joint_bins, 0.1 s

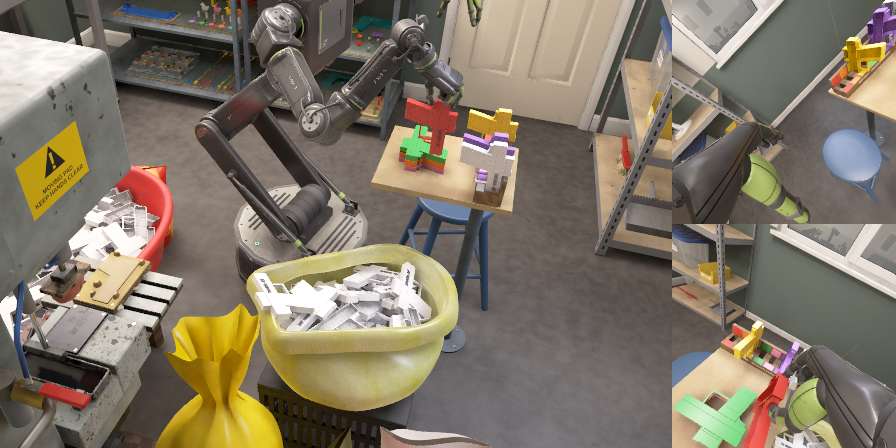R joints 60 33 -25 105 61 -101 32, 513 -159 238, -8 24 -97, 96 27 -2, 25, tips 15 19 124, 15 73 125, 6 45 63, -10 43 56, -22 42 50. L joints 90 89 -60 132 85 -85 42, 366 340 261, 0 0 -100, -100 0 0, 96, tips 15 12 123, 21 -106 124, 4 -106 125, -13 -107 122, -28 -104 102. Torso joints 333. Base. Camera 899 -1493 975, -34 68 -65, 88 48 4

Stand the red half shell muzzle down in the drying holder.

126 119 125 134 124 129 144 28 128 126 129 128 130 129 128 128 128 128 128 128 128 128 128 128 128 128 128 128 128 128 255 128 128 128 128 128 128 128 128 128 128 128 128 128 128 128 128 128 128 128
